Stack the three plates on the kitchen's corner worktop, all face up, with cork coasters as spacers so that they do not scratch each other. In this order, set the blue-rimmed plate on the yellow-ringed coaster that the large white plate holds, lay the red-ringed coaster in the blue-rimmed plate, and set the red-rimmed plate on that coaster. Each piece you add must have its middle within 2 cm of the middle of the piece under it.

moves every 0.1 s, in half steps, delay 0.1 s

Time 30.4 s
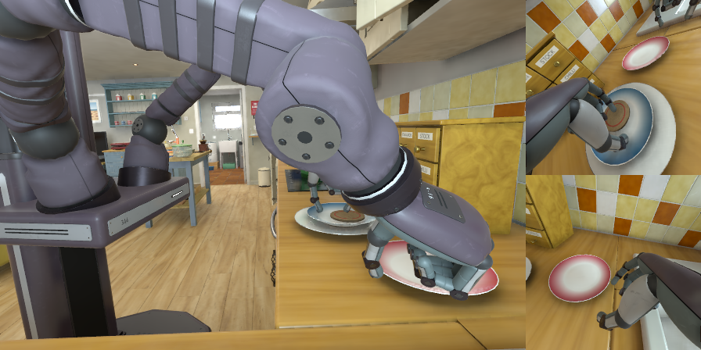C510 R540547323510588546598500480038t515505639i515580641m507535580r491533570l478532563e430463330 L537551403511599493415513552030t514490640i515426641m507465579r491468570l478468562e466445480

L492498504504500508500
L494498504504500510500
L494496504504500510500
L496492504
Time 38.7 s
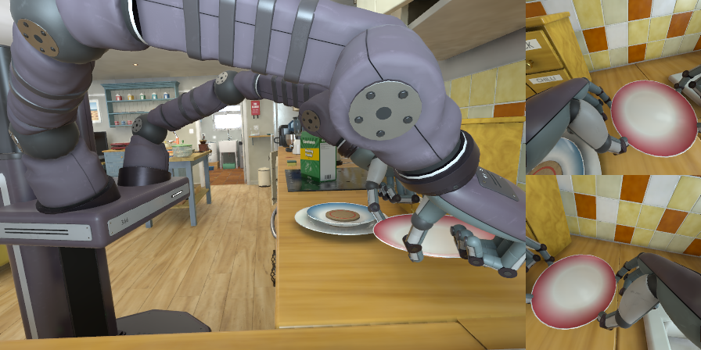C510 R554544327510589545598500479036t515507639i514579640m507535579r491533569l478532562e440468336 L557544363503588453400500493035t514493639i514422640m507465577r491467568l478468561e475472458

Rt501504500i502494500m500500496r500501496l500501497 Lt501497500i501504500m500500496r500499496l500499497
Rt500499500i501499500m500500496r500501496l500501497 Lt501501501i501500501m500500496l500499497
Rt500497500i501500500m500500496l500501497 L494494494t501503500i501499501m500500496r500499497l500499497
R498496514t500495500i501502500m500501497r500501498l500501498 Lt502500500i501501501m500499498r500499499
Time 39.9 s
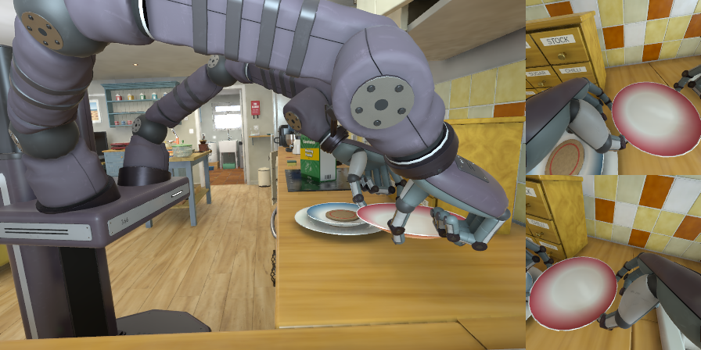C510 R553542339504588547600500491039t515505640i513582641m507535580r491532570l478532563e440466338 L552543375509588454402500480030t514490639i514425640m507465576r491467567l478468560e469456462

R491496628500462500500 L442494599500468500500m500500501r500500501
R489498630500460500500i503496500e518508518 L442496599500468500500l500501501
R489498632502460500500i503495500 L442496599500468500500
R489498632502460500500 L444496597500468500500r500500501e448450507
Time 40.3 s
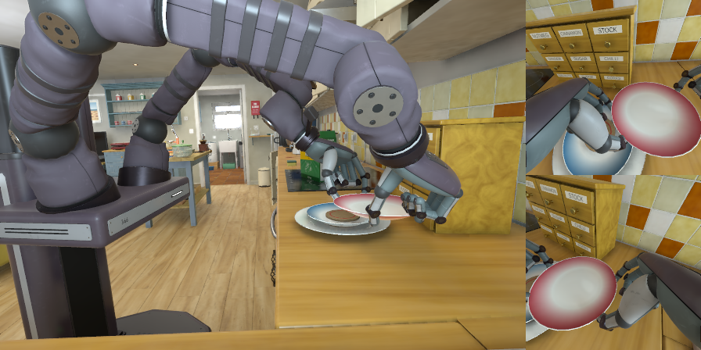C510 R552542358495589546599500511039t515504640i515582641m507535580r491532570l478532563e443465340 L543542393519588457408500461030t514490639i513425640m507465578r491467568l478468561e458442463

R489498626502464500500i503495500 L448496591500470500500e454458507
R487500618500466500500 L454498581500472502500e462466507
R488508596500472500500i503495500 L464506563500478502500e476480505
R490514574500478500500 L473514545500484500500m500500501e490492498
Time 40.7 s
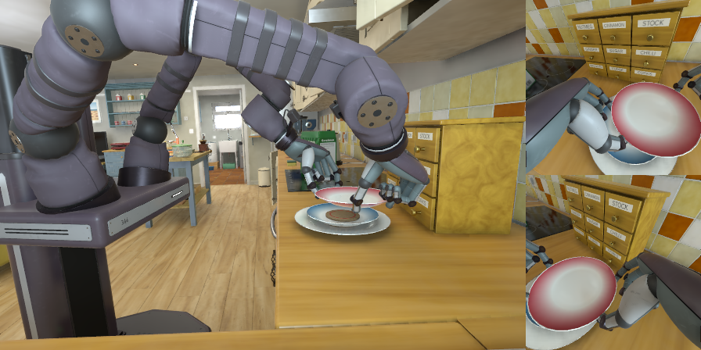C510 R550542377486588545595500530039t515504640i515580640m507535580r491532570l478532563e446466344 L535542410527588461417500444030t514490639i513425640m507465578r491467569l478468561e449434465

R491526548 L485524524500492500500e502506490
R493534528 L492530508
R492534518 L498530498
R496528506t500497500i503499500 L496524500
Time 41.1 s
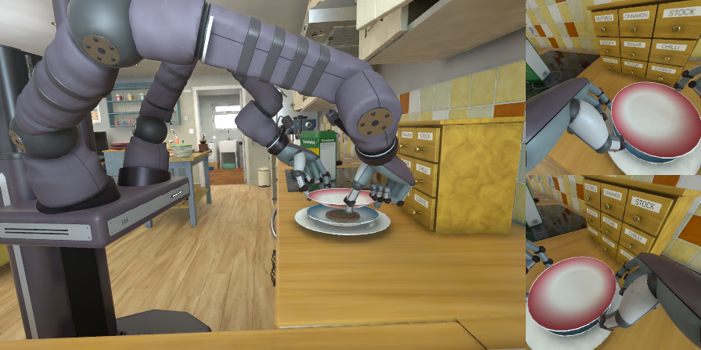C510 R549546385482589543593500538038t515504640i515579641m507535580r491532570l478532563e449468346 L531546417530588463422500437030t514490639i513425640m507465579r491467569l478468561e448433464

R509514470i503500500 L471512529t501503500i502499500l500500501
R522502435 L447500555t501506500i502496500m500500501r500500501
R521492439500496498500i501501500 L453494551t501508500i501493500l500500501
R507492472i498502500 L479492525
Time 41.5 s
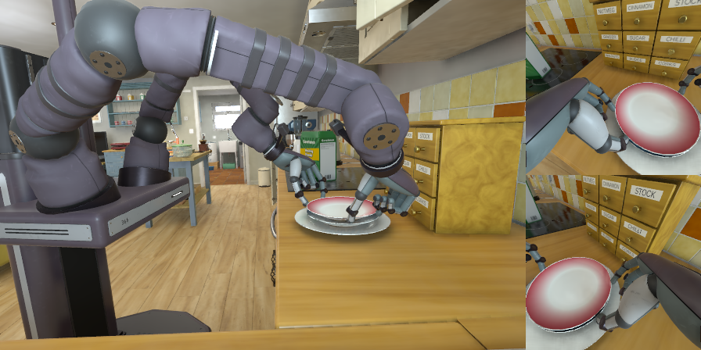C510 R551549381481588543592500539040t515502640i518579641m507535580r491532570l478532563e451473346 L528549420529588463422500438033t515492639i515424640m507465579r491467569l478469562e446432463

R498488506i497503500 L500490500
R496486510 L504488496
L502488498
L500492500
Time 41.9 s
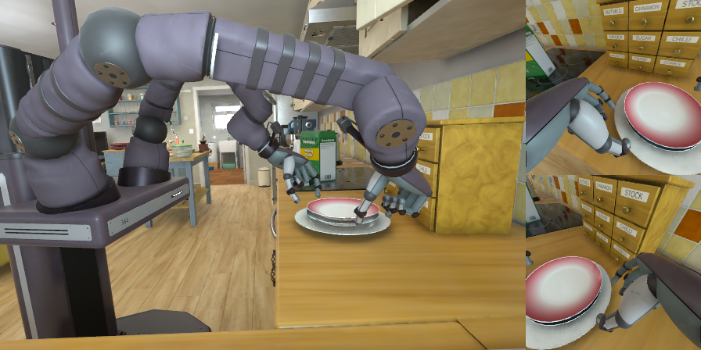C510 R552548378481588543592500540042t515502640i515582641m507535580r491532570l478532563e451475346 L525548423529588463421500438042t515498639i515418640m507465580r491467570l478469562e445430465

hold
hold
hold
R496488502t500494500i500506500 L498488502t499507500i500494500
R496474502t500482500i500518500 L496476502t499518500i500482500
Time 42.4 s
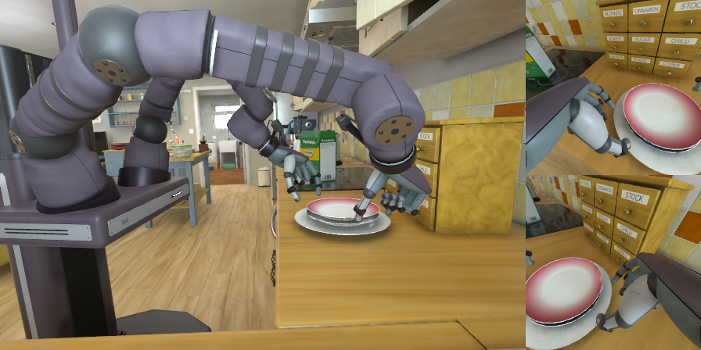C510 R552547378481588543592500540042t515502640i515582641m507535580r491532570l478532563e451474346 L526547423529588463421500438042t515498639i515418640m507465580r491467570l478469562e445430466

R486452502t500475498i500526500 L488454502t500523498i500475500
R474434505 L472438503t501517498i500480500
R446424505 L446426503
R422424506 L420426506t500504499
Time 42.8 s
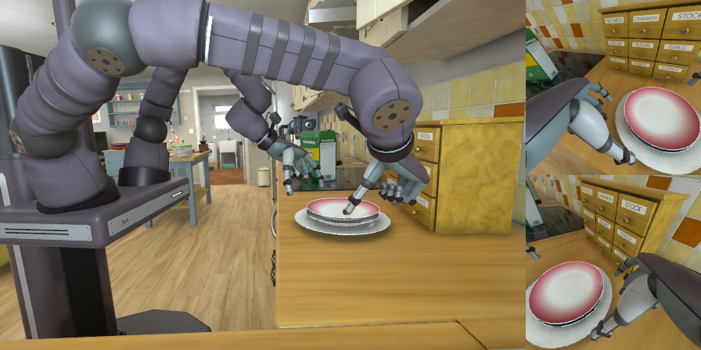C510 R551541378481588543592500540078t515478638i515607641m507535580r491532570l478532563e449470345 L524541423529588463421500438076t515520638i515394641m507465580r491467570l478469562e442427470

R412432506 L412434506
R418444504 L418444506
R438460506500500502500 L440460505t500501500
R458474505 L460474503
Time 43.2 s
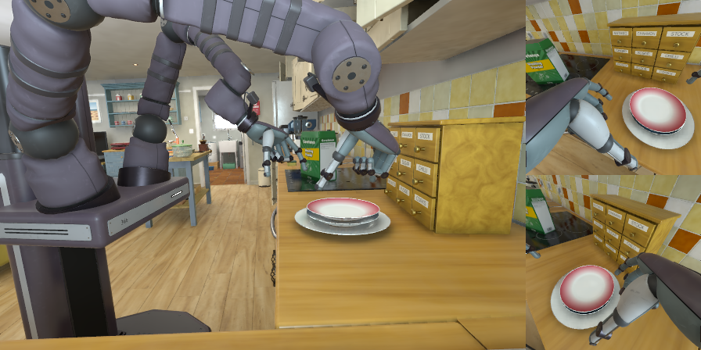C510 R537529379482589543592499540081t515476637i515609641m507535580r491532570l478532563e436455341 L511529423530588463421500438081t515524637i515391641m507465580r491467570l478469562e432420480

R478484505 L480486502
hold
hold
L498498502
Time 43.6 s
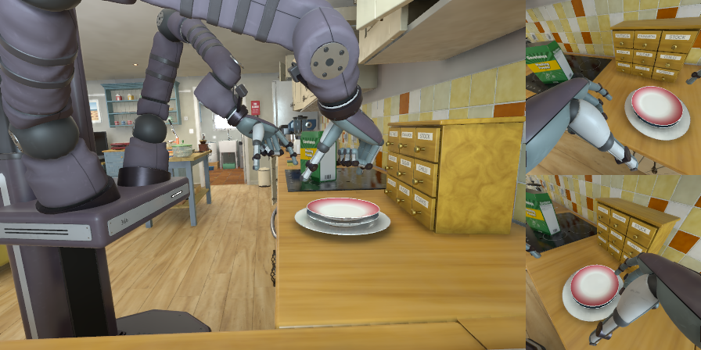C510 R532526379481588543592500540081t515476637i515609641m507535580r491532570l478532563e432451341 L506526424529588463421500438082t515525637i515391641m507465580r491467570l478469562e429418483

hold
hold
hold
hold
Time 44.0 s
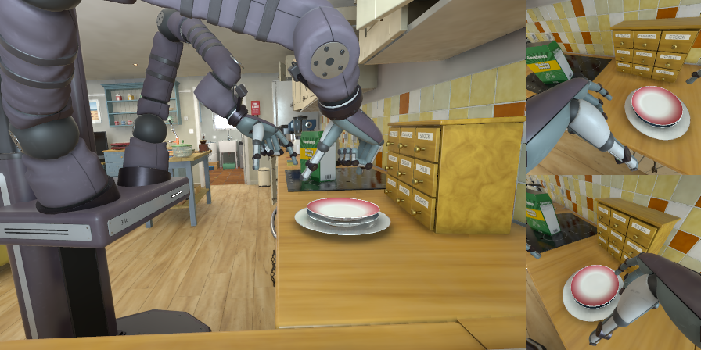C510 R532526379481588543592500540081t515476637i515609641m507535580r491532570l478532563e432451341 L506526424529588463421500438082t515525637i515391641m507465580r491467570l478469562e429418483

hold
hold
hold
hold
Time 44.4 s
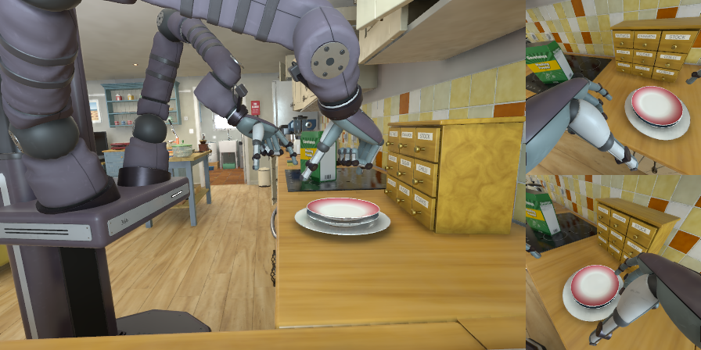C510 R532526379481588543592500540081t515476637i515609641m507535580r491532570l478532563e432451341 L506526424529588463421500438082t515525637i515391641m507465580r491467570l478469562e429418483

done
